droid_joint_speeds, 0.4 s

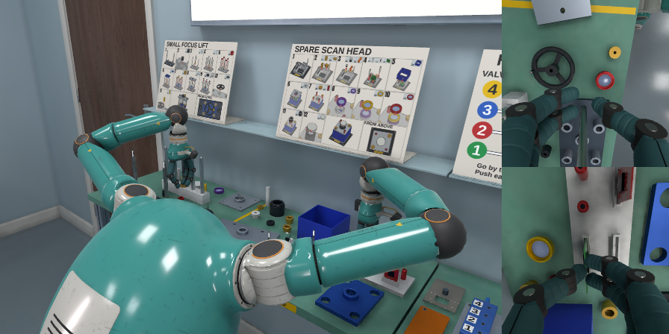R joints 130 84 -82 106 -77 90 52, 531 -264 76, 8 -1 -100, -100 2 -8, 0, tips 0 -7 145, 12 7 147, -12 7 146. L joints 120 112 -56 123 -60 105 -136, 373 354 156, 0 -1 -100, -100 2 0, 14, tips 0 16 146, 12 -15 147, -12 -15 147. Torso joints 278. Base. Camera -410 -595 651, 73 59 -34, 63 -77 0

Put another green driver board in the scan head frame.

[0.10, -0.01, 0.07, -0.02, 0.06, 0.15, 0.03, 1.00, 0.000, 0.000, 0.000, 0.000, 0.000, 0.000, 0.000, 0.000, 0.000, 0.00, 0.00, 0.00, 0.00, 0.00, 0.00, 0.00, 0.89, 0.000, 0.000, 0.000, 0.000, 0.000, 0.000, 0.000, 0.000, 0.000, 0.000, 0.000, 0.000, 0.000]
